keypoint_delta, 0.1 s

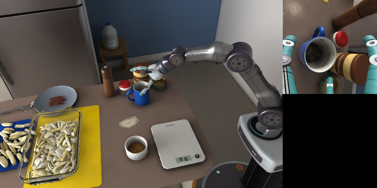R -33 731 894, -67 71 22, 5 -25 97, 119, tips 0 -69 123, 60 34 123, -59 34 123. Camera 856, -3 67 74, 100 5 0

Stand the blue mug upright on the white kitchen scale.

R491538503t500500500i500500500m500500500
